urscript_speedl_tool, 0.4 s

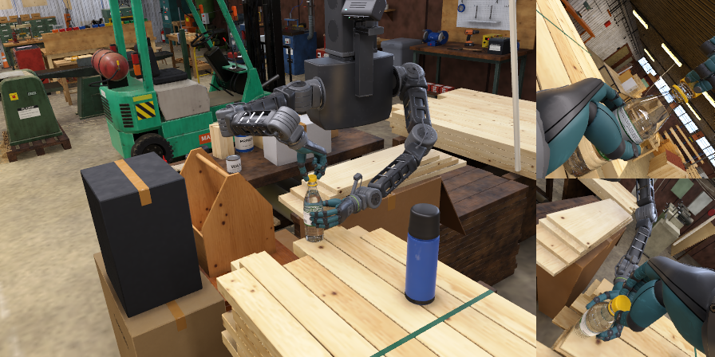R 88 598 1343, -2 100 -3, 83 3 56, 23, tips 17 30 123, 23 69 125, 7 68 125, -10 43 56. L 89 721 1347, -100 -2 1, 1 0 100, 53, tips 15 -13 124, 21 -80 125, 5 -81 125, -13 -82 121. Base. Camera 2090, -3 40 91, 100 8 0

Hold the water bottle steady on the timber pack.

speedl(in_tool([-0.001, 0.000, 0.005, 0.00, 0.00, 0.00]), a=5) # right
rq_move(233) # right
set_thumb([0.000, 0.000, 0.000]) # right
set_index([0.000, 0.000, 0.000]) # right
set_middle([0.000, 0.000, 0.000]) # right
set_ring([0.000, 0.000, 0.000]) # right
speedl(in_tool([0.000, 0.000, 0.000, 0.00, 0.00, 0.00]), a=5) # left
rq_move(155) # left
set_thumb([0.000, 0.000, 0.000]) # left
set_index([0.000, 0.000, 0.000]) # left
set_middle([0.000, 0.000, 0.000]) # left
set_ring([0.000, 0.000, 0.000]) # left
set_base([0.000, 0.000, 0.000])
